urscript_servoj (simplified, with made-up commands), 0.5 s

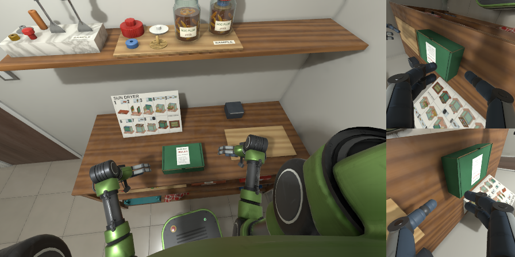R joints 29 -14 118 5 -94 -95, 409 -276 152, 39 59 -71, 16 71 68, 50, tips 0 -34 145, 12 32 146, -12 33 147. L joints 8 -14 120 4 -95 -92, 413 162 163, 21 -67 -71, 5 73 -68, 50, tips 0 34 146, 12 -32 147, -12 -33 146. Torso joints 745. Base. Camera 101 -18 939, 54 -14 -83, -25 -97 0
right: servoj([0.4981, -0.2463, 2.0558, 0.0909, -1.6340, -1.6659])
right: rq_move(155)
right: set_thumb([0.000, -0.034, 0.145])
right: set_index([0.012, 0.032, 0.146])
right: set_middle([-0.012, 0.033, 0.147])
left: servoj([0.1436, -0.2460, 2.0882, 0.0748, -1.6564, -1.6034])
left: rq_move(154)
left: set_thumb([0.000, 0.034, 0.146])
left: set_index([0.012, -0.032, 0.147])
left: set_middle([-0.012, -0.033, 0.146])
set_torso([0.745])
set_base([0.000, 0.000, 0.0000])

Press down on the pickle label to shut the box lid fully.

halt
